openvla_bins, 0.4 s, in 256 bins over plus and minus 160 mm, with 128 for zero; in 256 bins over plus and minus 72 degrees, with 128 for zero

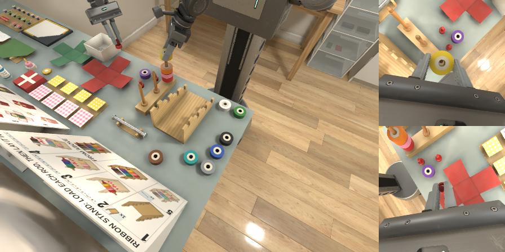R -284 -336 739, 26 78 57, -77 52 -36, 11. L -87 -273 701, -48 49 73, -4 -84 54, 48. Camera 1437, 3 -53 -84

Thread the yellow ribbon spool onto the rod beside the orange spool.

128 128 128 128 128 128 0 127 127 128 128 128 128 88
